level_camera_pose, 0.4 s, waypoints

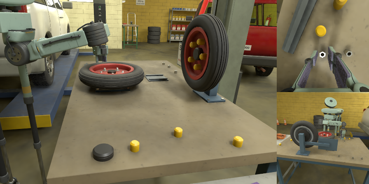R -231 332 1289, 0 100 0, 75 0 66, 31. Base. Camera 357, 1 35 93, 100 -3 0
R442583572500600500575500566031 B500500500

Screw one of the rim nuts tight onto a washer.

R442583572499600501575500566012
